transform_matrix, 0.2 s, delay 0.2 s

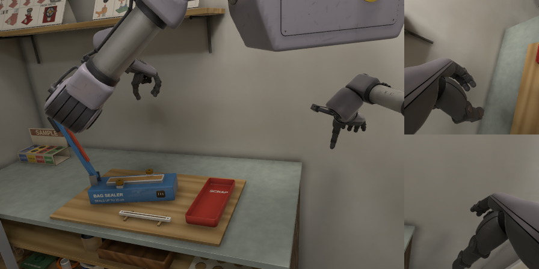R 304 -284 172, 33 -8 -94, 55 -79 26, 96, tips 15 -12 123, 26 105 124, 5 106 125, -16 106 122, -40 102 103. L 480 340 364, 36 12 -93, -41 91 -4, 44, tips 15 -17 124, 23 -76 126, 5 -76 125, -11 -40 66, -27 -38 60. Base. Camera -562 318 570, 93 -14 -34, -18 -98 -9
right matrix: 0.767 0.551 0.330 0.304 0.603 -0.794 -0.076 -0.284 0.220 0.257 -0.941 0.172; gripper: 0.096; thumb: 0.015 -0.012 0.123; index: 0.026 0.105 0.124; middle: 0.005 0.106 0.125; ring: -0.016 0.106 0.122; little: -0.040 0.102 0.103
left matrix: -0.841 -0.408 0.355 0.480 -0.394 0.912 0.115 0.340 -0.371 -0.043 -0.928 0.364; gripper: 0.044; thumb: 0.015 -0.017 0.124; index: 0.023 -0.076 0.126; middle: 0.005 -0.076 0.125; ring: -0.011 -0.040 0.066; little: -0.027 -0.038 0.060
base: 0.000 0.000 0.000

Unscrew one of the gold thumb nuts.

right matrix: 0.767 0.550 0.330 0.304 0.603 -0.794 -0.078 -0.285 0.219 0.259 -0.941 0.172
left matrix: -0.916 0.190 0.352 0.449 0.247 0.961 0.123 0.353 -0.315 0.199 -0.928 0.278; gripper: 0.028; thumb: 0.015 -0.028 0.123; index: 0.022 -0.067 0.125; middle: 0.005 -0.068 0.124; little: -0.027 -0.038 0.059
